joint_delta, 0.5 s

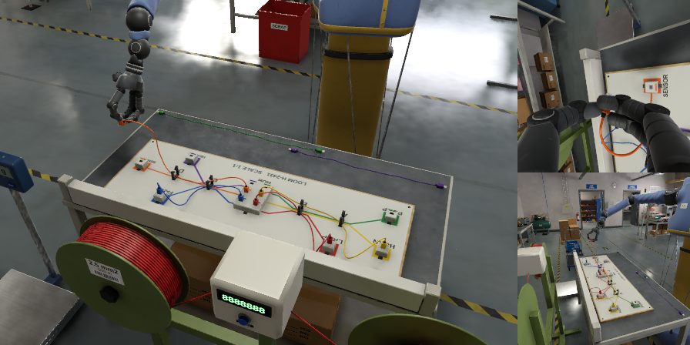R joints 67 92 -90 95 -36 -15 -66, 667 -877 261, 52 -22 -83, -74 37 -56, 0, tips 0 -14 161, 15 -1 156, -15 16 162. Torso joints 931. Base. Camera 1975 -197 1184, -76 -10 -64, -13 99 0

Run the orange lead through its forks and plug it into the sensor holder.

R453500461479613557796500t500517489i500495497m500476484 B500500500
